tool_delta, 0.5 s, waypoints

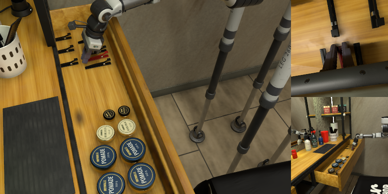R -232 812 877, -39 91 -13, -33 -1 94, 13. Camera 827, 1 77 64, 100 -2 0

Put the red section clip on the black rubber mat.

R542492442500500500487
